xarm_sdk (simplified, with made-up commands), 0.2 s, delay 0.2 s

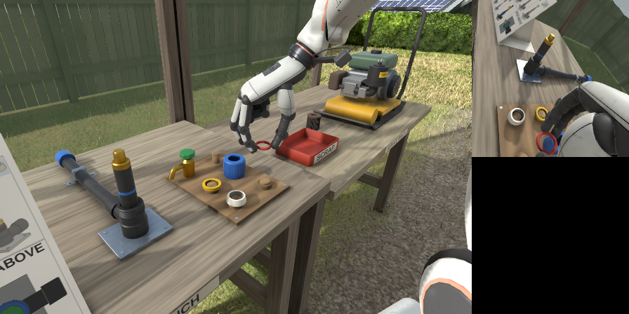R 555 -57 138, 1 -1 -100, 37 93 -1, 34, tips 21 38 176, 33 92 178, 9 95 177, -14 59 84, -31 58 76. Base. Camera 41 266 427, 79 -39 -48, -44 -90 0
arm.set_servo_cartesian([555.1, -57.4, 137.7, -179.4, 0.5, 158.4])
arm.set_gripper_position(212)
arm.move_thumb(21.5, 38.3, 175.5)
arm.move_index(33.3, 92.5, 177.9)
arm.move_middle(8.9, 94.8, 177.1)
arm.move_ring(-14.5, 59.0, 83.9)
arm.move_little(-30.7, 58.0, 76.0)
base.move(0.0, 0.0, 0.0)

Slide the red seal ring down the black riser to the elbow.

arm.set_servo_cartesian([550.0, 28.9, 182.0, -179.5, 0.2, 157.6])
arm.set_gripper_position(195)
arm.move_thumb(20.5, 40.3, 175.5)
arm.move_index(33.3, 91.2, 177.8)
arm.move_middle(8.9, 94.0, 177.2)
arm.move_ring(-14.7, 58.9, 84.1)
arm.move_little(-29.9, 57.7, 76.6)
base.move(-0.1, 0.0, 0.0)
